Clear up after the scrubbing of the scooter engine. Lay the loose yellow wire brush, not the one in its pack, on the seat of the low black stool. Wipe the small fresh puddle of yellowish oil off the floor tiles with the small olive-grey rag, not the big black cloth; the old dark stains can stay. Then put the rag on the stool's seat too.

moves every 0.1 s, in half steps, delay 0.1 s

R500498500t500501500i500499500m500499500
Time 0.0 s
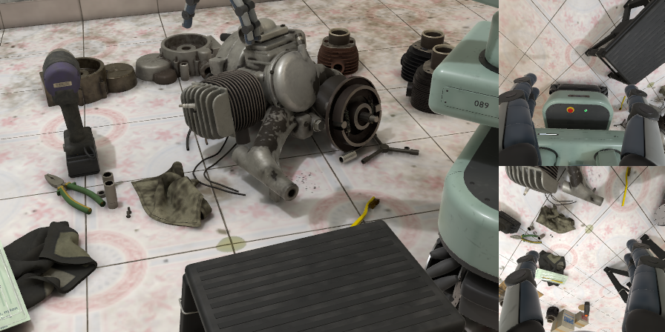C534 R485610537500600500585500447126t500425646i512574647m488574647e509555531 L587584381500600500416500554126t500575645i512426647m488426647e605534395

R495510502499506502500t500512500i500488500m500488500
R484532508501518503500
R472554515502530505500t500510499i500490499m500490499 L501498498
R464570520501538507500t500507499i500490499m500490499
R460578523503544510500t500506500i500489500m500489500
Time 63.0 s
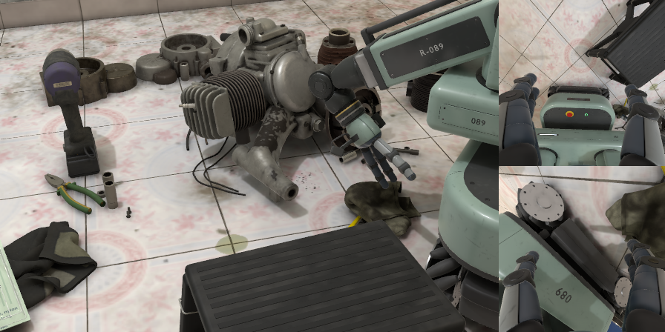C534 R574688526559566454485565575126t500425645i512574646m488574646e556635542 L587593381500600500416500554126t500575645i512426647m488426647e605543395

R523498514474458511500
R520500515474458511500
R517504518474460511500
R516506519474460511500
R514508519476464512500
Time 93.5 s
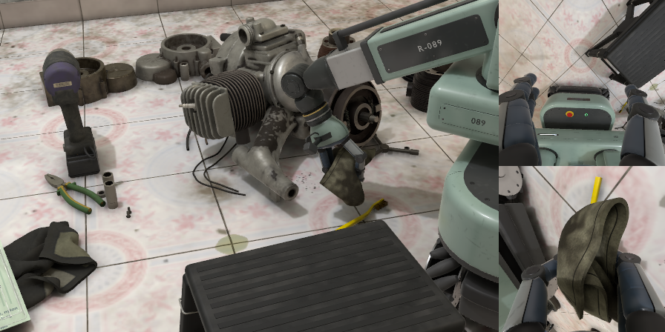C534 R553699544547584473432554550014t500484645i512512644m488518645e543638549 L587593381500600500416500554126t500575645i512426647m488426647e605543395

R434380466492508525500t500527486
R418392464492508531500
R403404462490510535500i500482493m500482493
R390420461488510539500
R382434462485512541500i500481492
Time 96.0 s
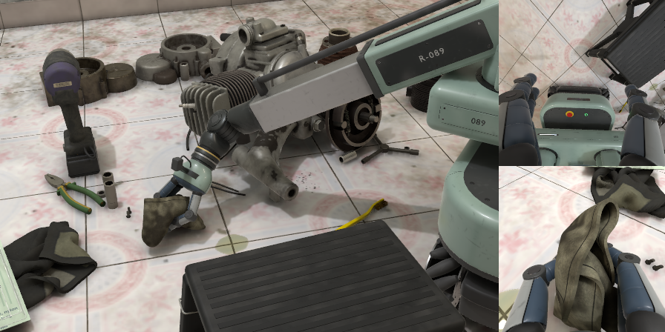C534 R451714522447563442423495564013t500487643i512515647m488520646e504662549 L587593381500600500416500554126t500575645i512426647m488426647e605543395

R488526487t500509496i500491496m500492498
R494512493499498502500t500481503i500517501m500515502
Rt500463503i500534500m500531501
Rt500460501i500537499m500532500
Rt500470498i500528497m500528497
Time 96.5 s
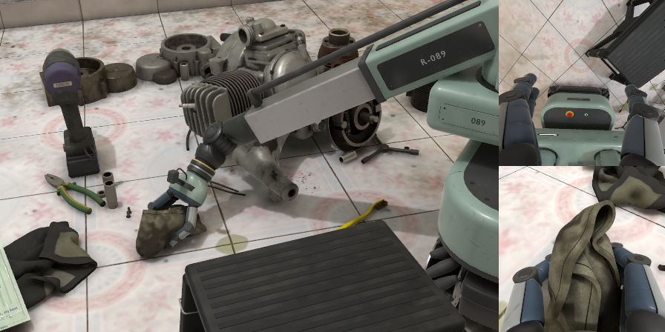C534 R449719519447562442423494564058t500463647i512537648m488539648e501668547 L587593381500600500416500554126t500575645i512426647m488426647e605543395

Rt500489498i500511498m500512498
Rt500499499i500502499m500502499
Rt500498500i500503500m500501500
Rt500485501i500515501m500513501
Rt500482501i500519501m500518501
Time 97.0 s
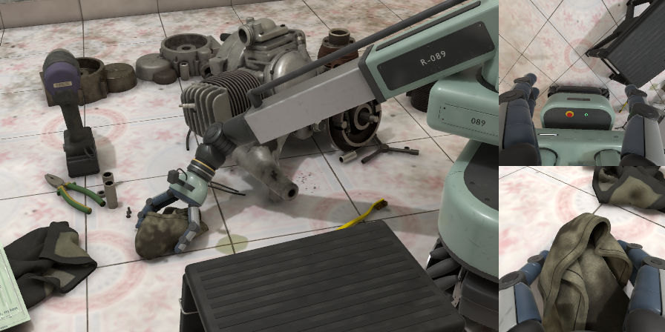C534 R449719519447562442423494564097t500443645i512556646m488557646e501668547 L587593381500600500416500554126t500575645i512426647m488426647e605543395

Ri500514500
hold
Rt500497500
hold
hold
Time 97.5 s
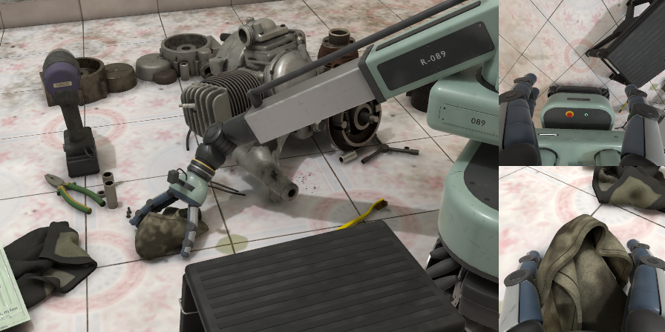C534 R449719519447562442423494564126t500426646i512574647m488574647e501668547 L587593381500600500416500554126t500575645i512426647m488426647e605543395

hold
hold
R509496510
R517496518
R522494526
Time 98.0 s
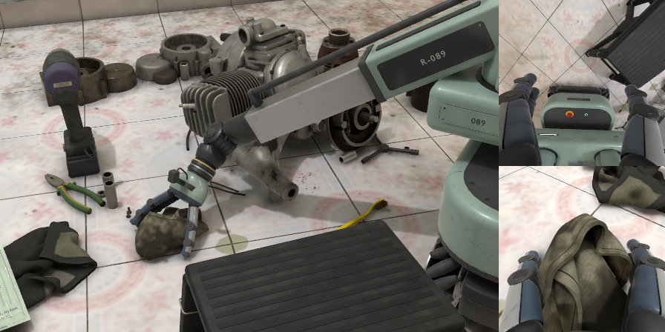C534 R450719521447562442423494564126t500425646i512574647m488574647e502668548 L587593381500600500416500554126t500575645i512426647m488426647e605543395

R522494526
R516496519
hold
hold
Rt500505500i500494500m500494500
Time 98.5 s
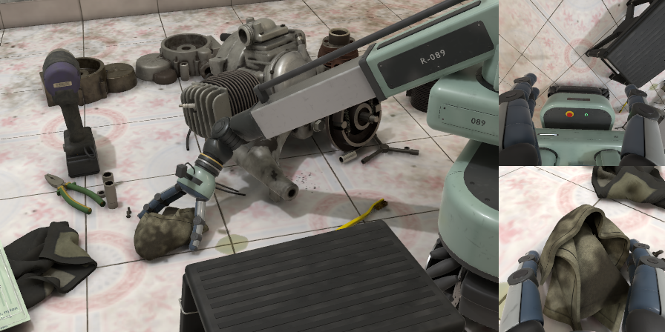C534 R453719524447562442423494564126t500425646i512574647m488574647e505667551 L587593381500600500416500554126t500575645i512426647m488426647e605543395

Rt500512500i500488500m500488500
Rt500511499i500489499
Rt500509499i500489499m500490499
Rt500506499i500489500m500490499
Rt500506499i500487500m500489499
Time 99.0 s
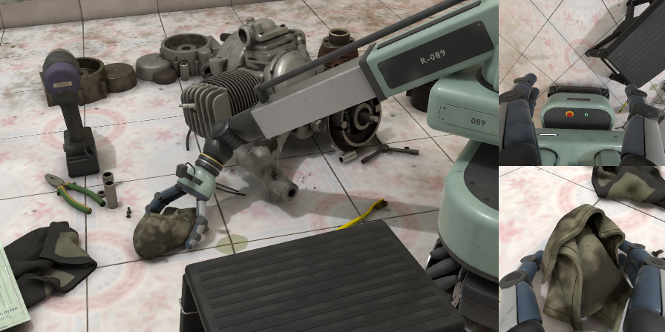C534 R453719524447562442423494564103t500439646i512558646m488559647e505667551 L587593381500600500416500554126t500575645i512426647m488426647e605543395

Rt500506500i500487500m500488500
Rt500507500i500488500m500487500
Rt500508500i500488500m500487500
Rt500509500i500488500m500488500
Rt500509500i500488500m500488500
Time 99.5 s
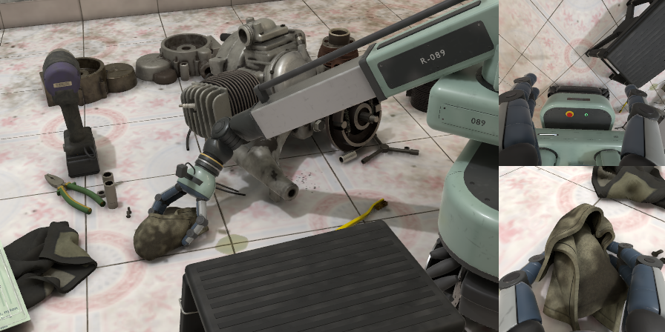C534 R453719524447562442423494564071t500450645i512538646m488539646e505667551 L587593381500600500416500554126t500575645i512426647m488426647e605543395

Rt500509500i500490500m500489500
Rt500509500i500495500m500495500
Rt500511500i500497500m500495500
Rt500512500i500498500
Rt500505499i500495499m500495499
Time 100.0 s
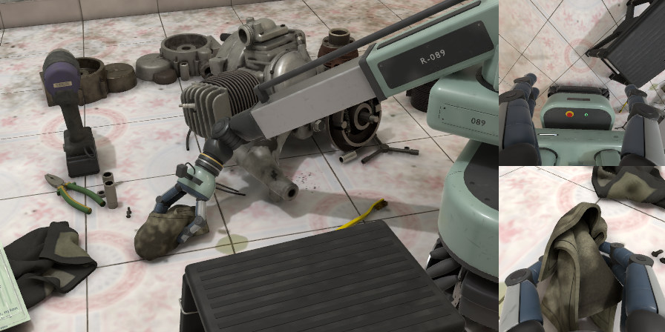C534 R453719524447562442423494564049t500463646i512529647m488530647e505667551 L587593381500600500416500554126t500575645i512426647m488426647e605543395

Rt500515497i500484497m500485497
Rt500524492i500476493m500477494
Rt500525491i500478493m500478493
Rt500522492i500480494m500481494
Rt500521492i500482494m500483495
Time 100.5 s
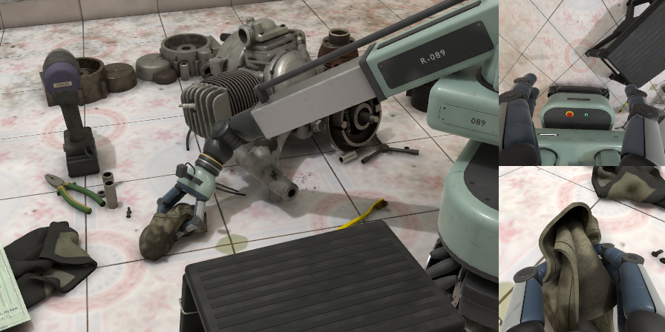C534 R453719524447562442423494564019t500478643i512515644m488514643e505667551 L587593381500600500416500554126t500575645i512426647m488426647e605543395

Rt500521492i500482494m500484495
Rt500522491i500482493m500483494
Rt500523490i500481492
Rm500483493
hold
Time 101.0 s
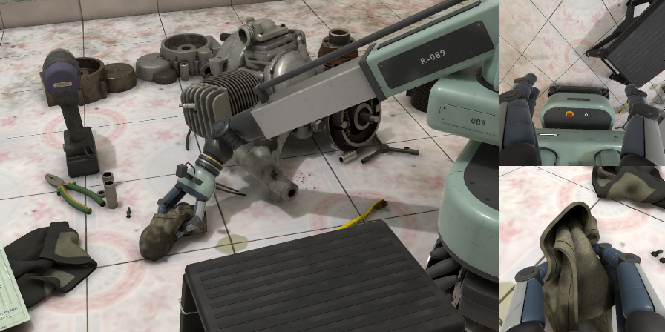C534 R453719524447562442423494564017t500479643i512513645m488512644e505667551 L587593381500600500416500554126t500575645i512426647m488426647e605543395

hold
R500480500
R503458499
R507428499501502498500
R514406497502502496500t500524490
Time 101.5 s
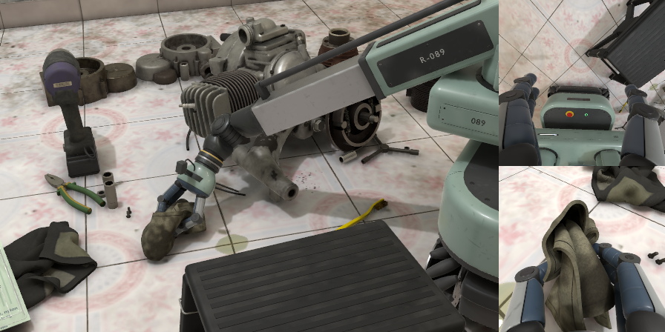C534 R453715524447562442423494564017t500479643i512512645m488512644e505665551 L587593381500600500416500554126t500575645i512426647m488426647e605543395

R528386496503502493500m500483493
R541376495505500489500
R563374494506500485500
R580382494507500479500i500481492
R597394497507502473500
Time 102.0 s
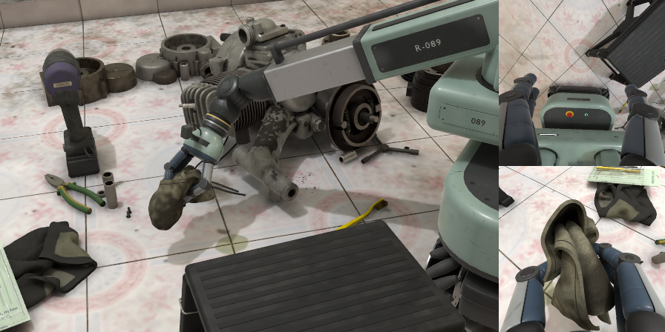C534 R463690523452568445423498564016t500479644i512512645m488512645e514638548 L587593381500600500416500554126t500575645i512426647m488426647e605543395

R608406501507502466500
R619420506507500462500
R624432508507500457500
R629444512506500455500m500483493
R632454515505500450500t500525489
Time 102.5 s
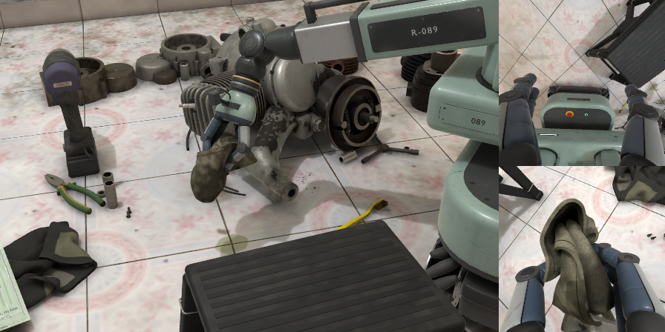C534 R485675524468580448425512565016t500478644i512511644m488511644e525621545 L587593381500600500416500554126t500575645i512426647m488426647e605543395

R635466519506500448500
R635478519506498448500
R636492517506498448500i500482493
R638502518506500448500
R638514518507500447500
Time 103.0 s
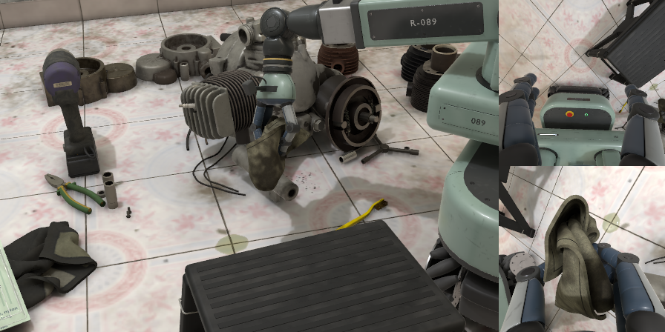C534 R516670527500588452434536566015t500478644i512511644m488510644e538611545 L587593381500600500416500554126t500575645i512426647m488426647e605543395

R638524518509500447500m500484493
R634536516510500450500i500482492
R633546514511500453500t500526488m500484493
R628558514510498454500
R622568514509498456500
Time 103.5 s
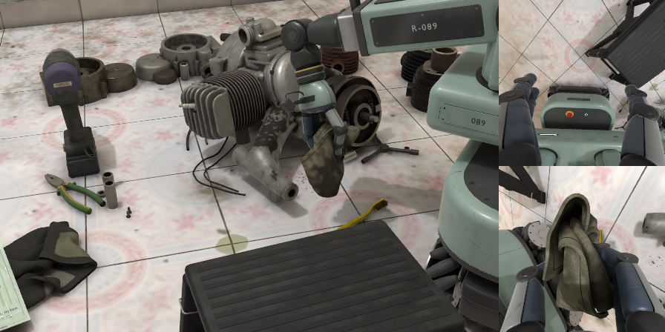C534 R541677530526587457448550569014t500478644i512510644m488510644e545615544 L587593381500600500416500554126t500575645i512426647m488426647e605543395

R609578514508500460500
R592586512507500466500
R568588508506500474500
R545584506505500483500
R524572504502500490500
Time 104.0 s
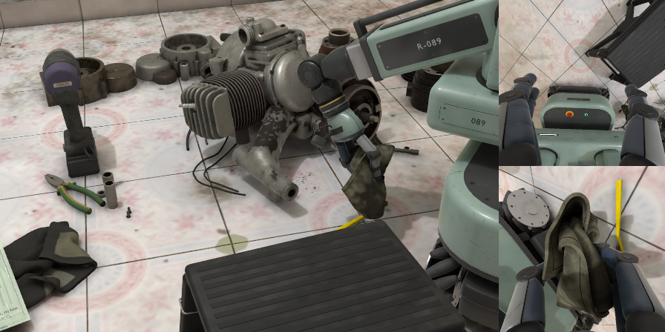C534 R561693532546580462460557572014t500478644i512510644m488509644e552631544 L587593381500600500416500554126t500575645i512426647m488426647e605543395

R514558503
R506536500
R502518501501500498500
hold
hold
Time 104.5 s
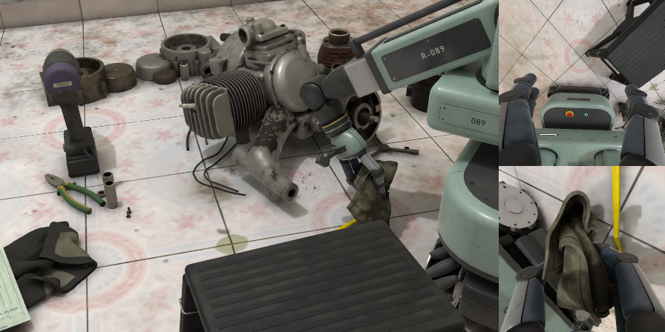C534 R564703533549579462462558572014t500478644i512510644m488509644e552641545 L587593381500600500416500554126t500575645i512426647m488426647e605543395

hold
R495500496495498502500
R490504492491496505500
R486506488486494507500
R484508487485492509500
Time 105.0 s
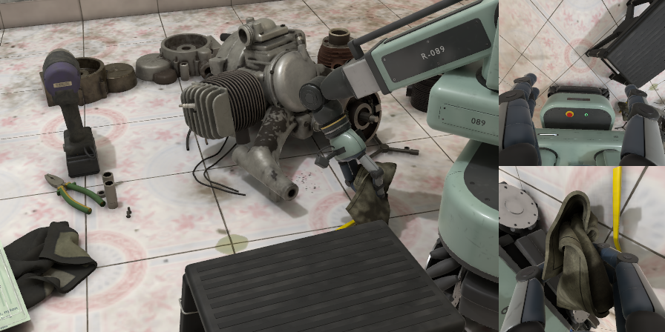C534 R562704532548579460459560569014t500478644i512510644m488509644e551642545 L587593381500600500416500554126t500575645i512426647m488426647e605543395

R484508487485490511500
R482508486484490513500
R479510489482490512500
R475514492483492515500
R468522500487494512500
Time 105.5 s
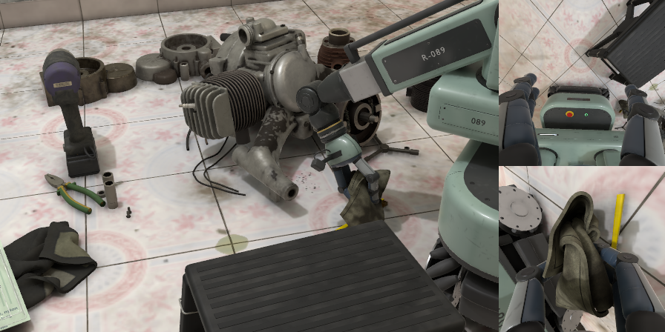C534 R559706529544578455450563560014t500478644i512510644m488509644e550644545 L587593381500600500416500554126t500575645i512426647m488426647e605543395

R459528509492496510500
R452526521497498507500
R450522531502500505500
R450514538507504505500
R451508540510504502500
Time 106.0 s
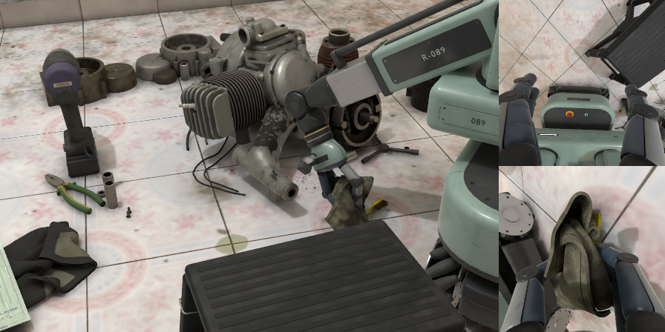C534 R549711534540579454446561558014t500478644i512510644m488509644e543649551 L587593381500600500416500554126t500575645i512426647m488426647e605543395

R456504538510504502500
R463502532510502502500
R476500521
R487500510m500485493
hold
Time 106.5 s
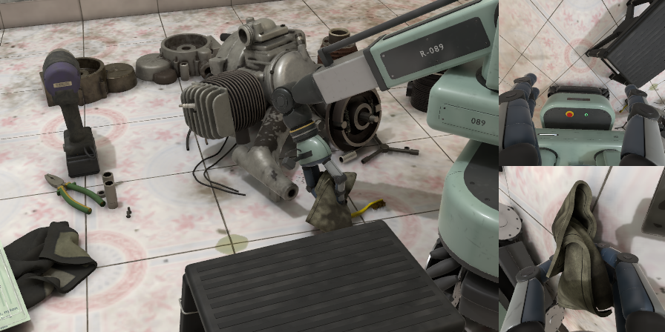C534 R543712539538582458447557562014t500479644i512510645m488509644e538649554 L587593381500600500416500554126t500575645i512426647m488426647e605543395

hold
hold
R514484493500498500500
R529470488501496498500
R545458484500492496500
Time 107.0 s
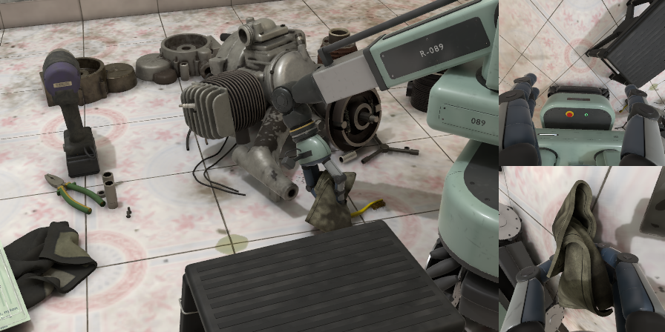C534 R543711539538582458446557562014t500479644i512510645m488509644e537648554 L587593381500600500416500554126t500575645i512426647m488426647e605543395

R557454487502490494500
R564464498506486492500
R565476511509482489500
R564486522512480486500
R565490527515480485500
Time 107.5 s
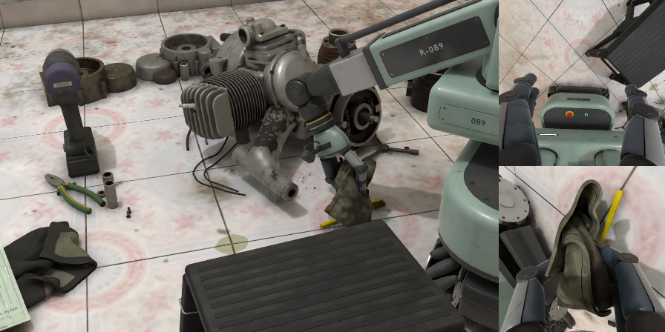C534 R555704539546582465444557560014t500479644i512510645m488509644e545642549 L587593381500600500416500554126t500575645i512426647m488426647e605543395

R565492527515478485500
R562494528514478486500
R548506531512480487500
R529518536511482489500i500481492
R500532537508486492500
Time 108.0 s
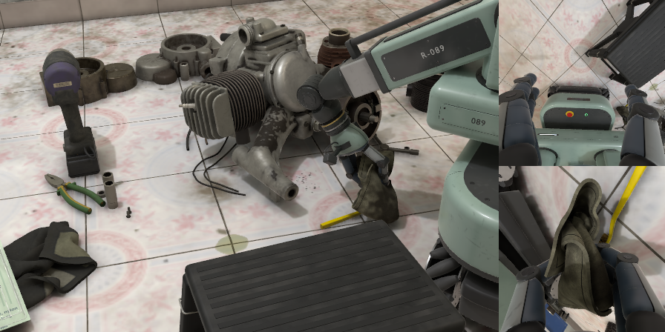C534 R567704545557579479442557558014t500479644i512510645m488509644e550641546 L587593381500600500416500554126t500575645i512426647m488426647e605543395

R474540537503488497500
R454538539501488503500
R444532542500488506500
R438524541497486512500m500484492
R438518539496484516500
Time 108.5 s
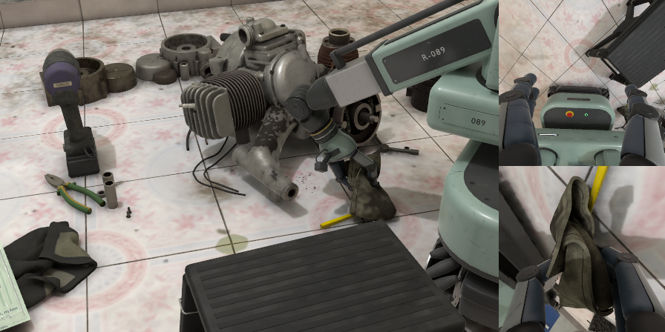C534 R561712553559579486437556554014t500479644i512511645m488509644e544649550 L587593381500600500416500554126t500575645i512426647m488426647e605543395

R445512534498484516500
R455506525498486514500
R471502514
R484500507
hold
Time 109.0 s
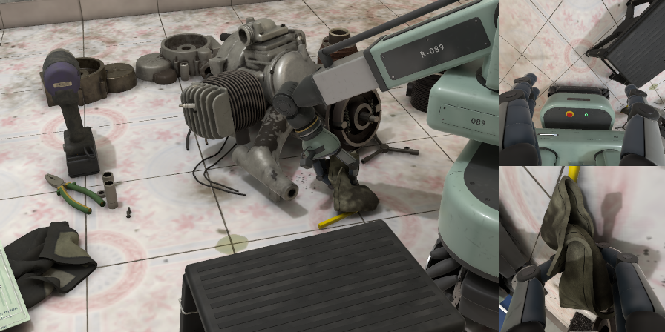C534 R551714559553584489428551547013t500480644i512511645m488509644e537649554 L587593381500600500416500554126t500575645i512426647m488426647e605543395

hold
hold
R508482497500500500500
R518466492501504498500
R529448488502506494500
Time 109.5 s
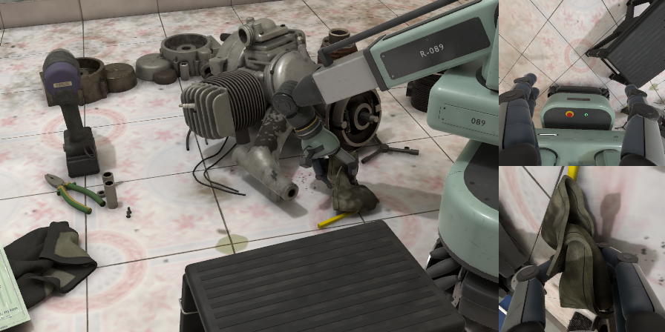C534 R552713559552584489428551547013t500480644i512511645m488509644e537649554 L587593381500600500416500554126t500575645i512426647m488426647e605543395

R537438483503508493500
R549440481506510490500
R560448479509512489500
R572462482510514487500
R579474483512514487500
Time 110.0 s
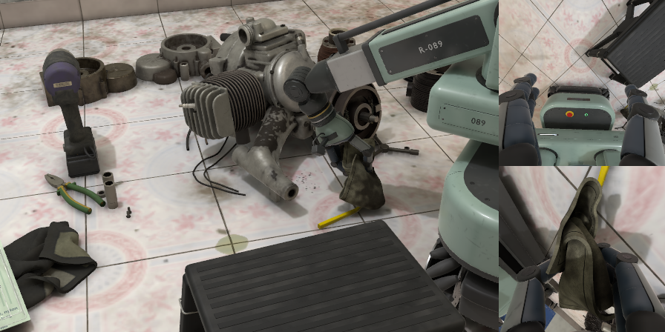C534 R561702555556582489434552554013t500480644i512511645m488509644e544640551 L587593381500600500416500554126t500575645i512426647m488426647e605543395

R576486484511512489500
R569492485511512489500
R552504489
R534514492505506493500
R517514496
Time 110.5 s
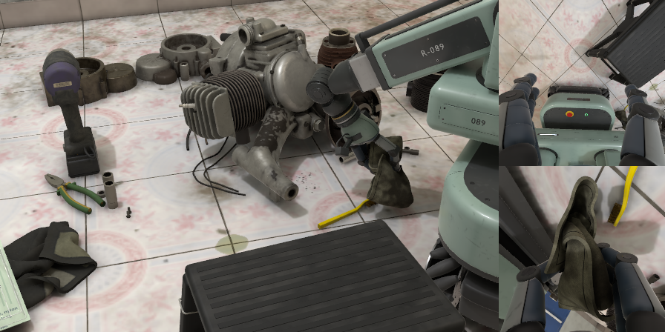C534 R575700552561579490442553562013t500480644i512510645m488509644e555638546 L587593381500600500416500554126t500575645i512426647m488426647e605543395

hold
hold
hold
hold
hold
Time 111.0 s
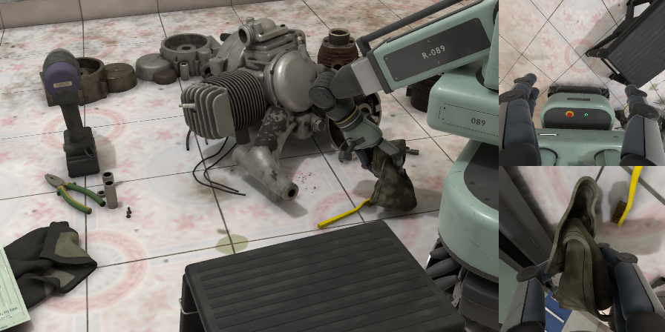C534 R576702552562578490443553563013t500480644i512510645m488509644e556640546 L587593381500600500416500554126t500575645i512426647m488426647e605543395

hold
hold
hold
hold
hold
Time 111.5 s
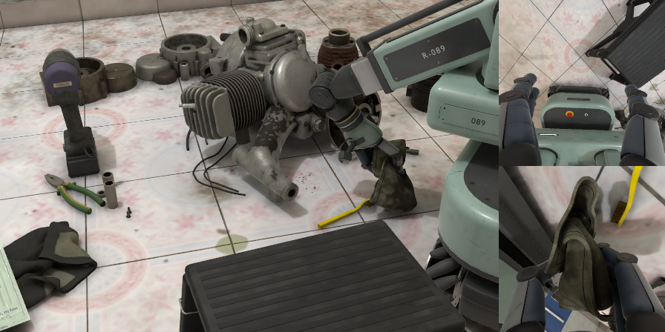C534 R576702552562578490443553563013t500480644i512510645m488509644e556640546 L587593381500600500416500554126t500575645i512426647m488426647e605543395

hold
hold
hold
hold
hold
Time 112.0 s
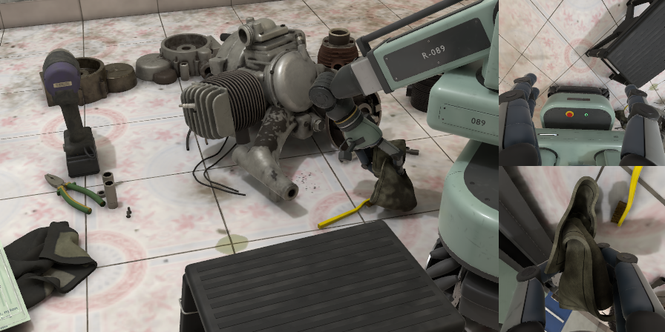C534 R576702552562578490443553563013t500480644i512510645m488509644e556640546 L587593381500600500416500554126t500575645i512426647m488426647e605543395

R488510504503502499500
R475520509
R462530513502500501500
R455532516
R452528521503496503500
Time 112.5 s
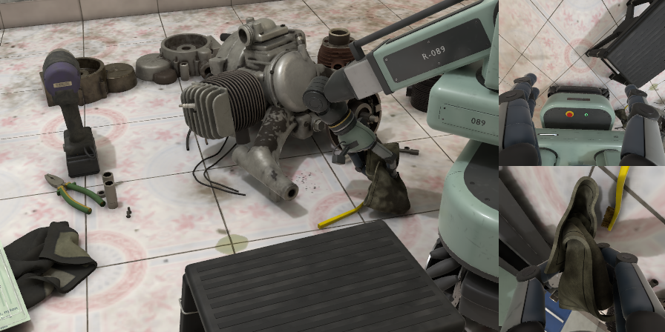C534 R572706553562578490443553564013t500480644i512510645m488509644e553643547 L587593381500600500416500554126t500575645i512426647m488426647e605543395

R449520529503494508500
R450510533504490510500
R449504535503488514500
R449500535502486516500
R451498534502486516500
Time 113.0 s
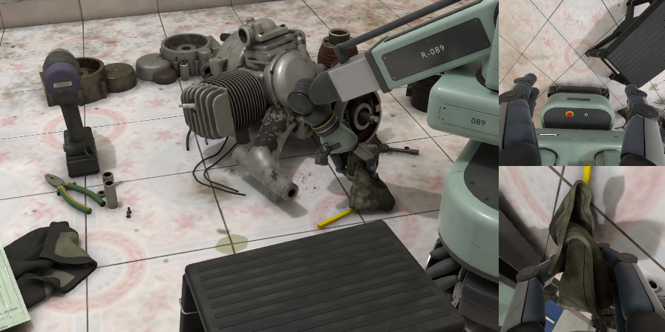C534 R561709560556583496435547560013t500480644i512511646m488509645e544645551 L587593381500600500416500554126t500575645i512426647m488426647e605543395

R456498529503486514500
R461498525504488512500
R474498515
hold
R495498502499498502500
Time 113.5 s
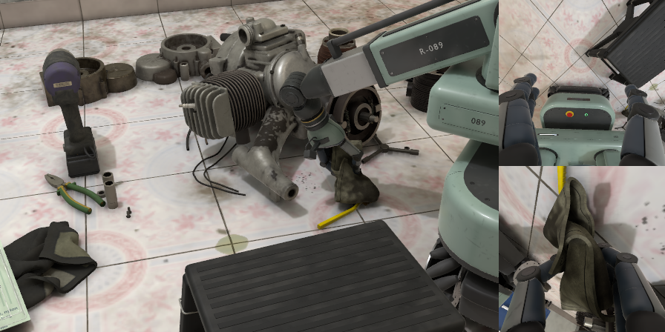C534 R554710565550586501428541556013t500480643i512511646m488509645e541644553 L587593381500600500416500554126t500575645i512426647m488426647e605543395

R500498500499498502500
R500498500
hold
hold
R500476500
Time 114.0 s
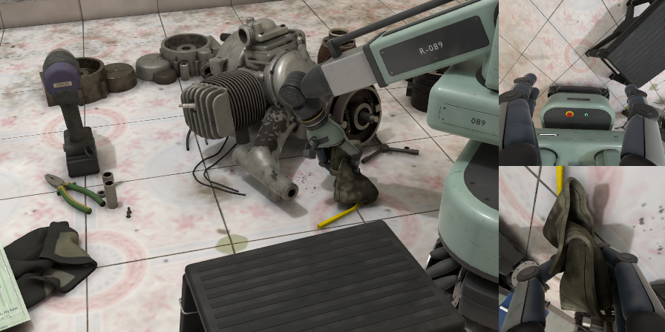C534 R553710565550587501428541556013t500480643i512511646m488509645e541644553 L587593381500600500416500554126t500575645i512426647m488426647e605543395

R498454499
R493424497499500502500
R483404493498500504500
R471386486497500507500
R456380480497500512500
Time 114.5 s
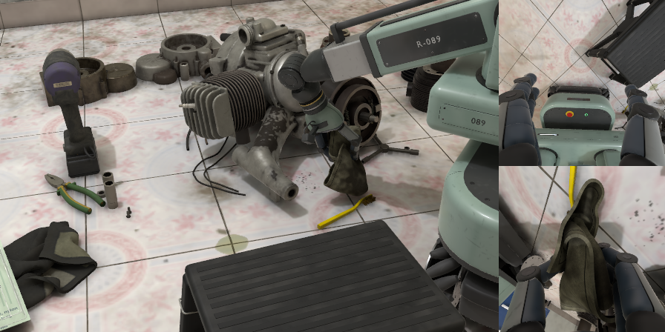C534 R551695564548588500427540556013t500480643i512511646m488509645e541631552 L587593381500600500416500554126t500575645i512426647m488426647e605543395

R439382475495502517500
R424390469492504520500m500483492
R410402465490504524500
R399414461489504526500i500479490
R390430457489504528500
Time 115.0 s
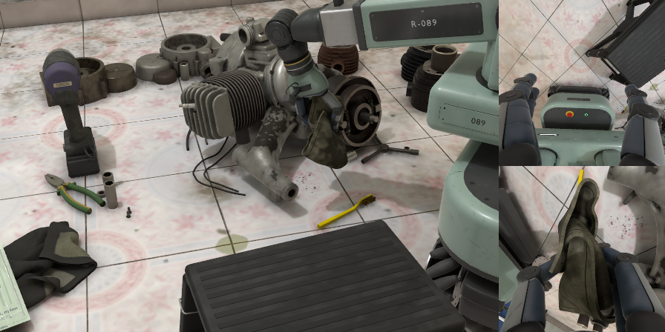C534 R535674558535594495423532556013t500481643i512512646m488510645e535611549 L587593381500600500416500554126t500575645i512426647m488426647e605543395

R382444456486506529500
R378462454485506531500
R375476453484506533500
R373490450486506533500
R373502450484506533500
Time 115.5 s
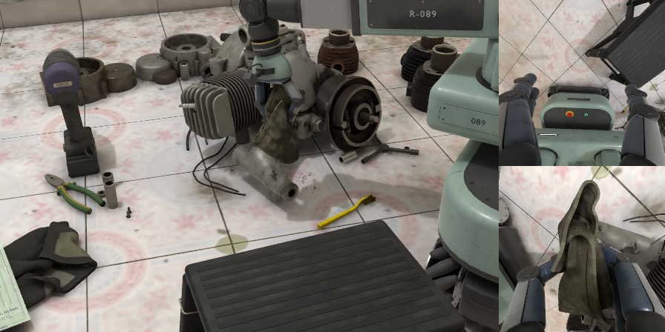C534 R512667550517598486420522556013t500481643i512512647m488510645e526604548 L587593381500600500416500554126t500575645i512426647m488426647e605543395

R376516449484506533500
R377528452484506533500
R380538450485506531500
R382548451487506531500t500523490
R384556452488506530500
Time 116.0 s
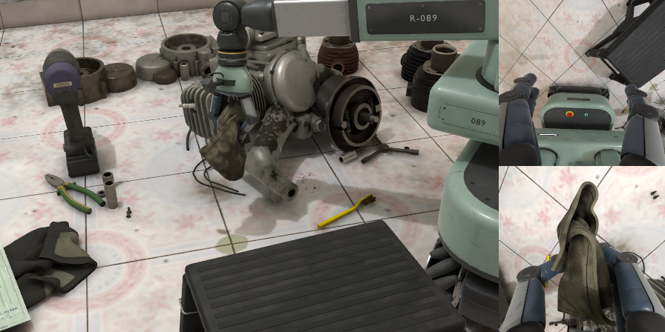C534 R484672538493597475419509558012t500482643i512513647m488510645e511609545 L587593381500600500416500554126t500575645i512426647m488426647e605543395

R387564454488506530500
R393572456487506527500t500523490
R398582458487504527500i500477489
R409594465490504524500
R423604471491504522500m500482491
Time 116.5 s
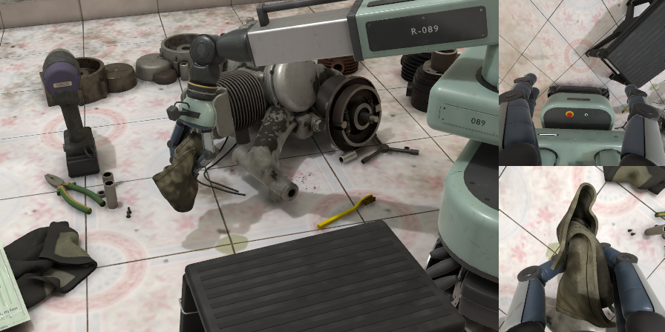C534 R463685530477592468420501560012t500482643i512513647m488510645e502621542 L587593381500600500416500554126t500575645i512426647m488426647e605543395

R446610478m500481491
R467612486495502511500
R484602491
R492588494
R495568496
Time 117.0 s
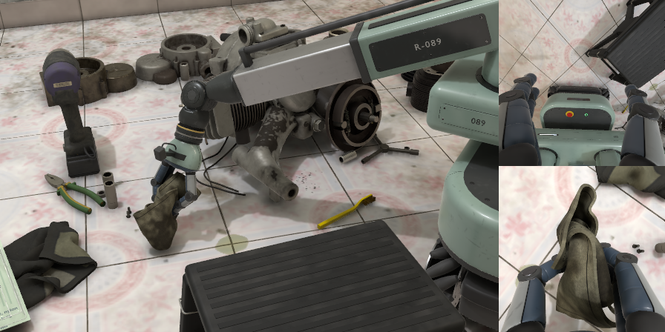C534 R454707526469588464421497562012t500482643i512513647m488510645e495642541 L587593381500600500416500554126t500575645i512426647m488426647e605543395

R497552497
R499532497
hold
hold
R500500500502500501500
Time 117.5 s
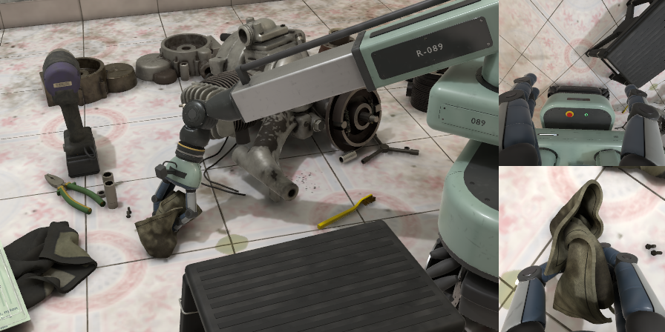C534 R453716526469588464421497562012t500482643i512513647m488510645e494651541 L587593381500600500416500554126t500575645i512426647m488426647e605543395

R500498500
hold
hold
Rt500519492i500481490m500486493
Rt500499500i500502498m500506500
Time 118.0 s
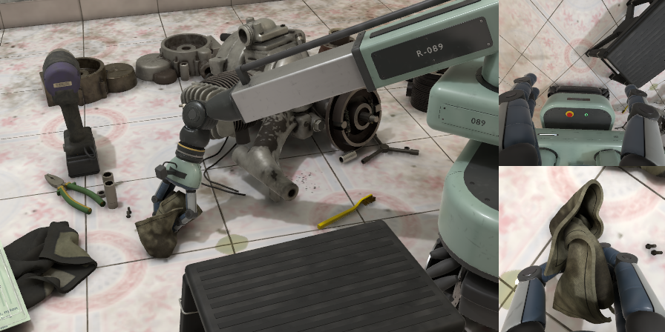C534 R453716526469588465422497562012t500482643i512513647m488510645e494651541 L587593381500600500416500554126t500575645i512426647m488426647e605543395

Rt500477503i500525500m500528502
Rt500469502i500530499m500534501
Rt500470500i500531498m500534499
Rt500484499i500518498m500518498
Rt500496500i500507499m500506499
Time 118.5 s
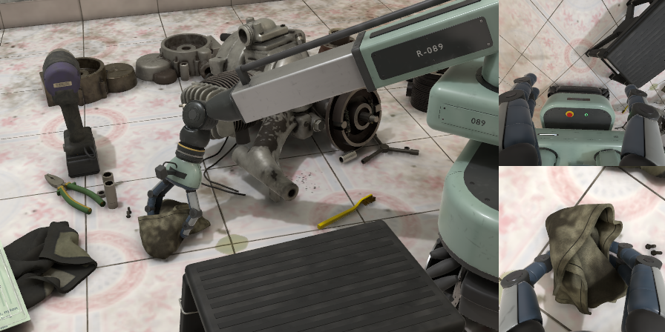C534 R453716526468588465421496562078t500451645i512546647m488546647e494651541 L587593381500600500416500554126t500575645i512426647m488426647e605543395

Ri500500501
R500488500t500491501i500510501m500510501
R500472500t500478500i500522500m500522500
R504450500499500497500t500480501i500522500m500522500
R511428500i500515499
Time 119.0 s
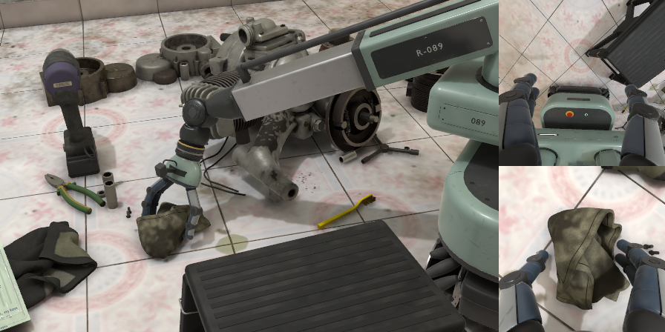C534 R453714526468588465421496562112t500435646i512564647m488564647e494650541 L587593381500600500416500554126t500575645i512426647m488426647e605543395

R528412501499500493500t500494500m500506500
R547398502498502488500t500496499
R568396502496502483500t500498499
R587402503494500478500
R602416503494500474500
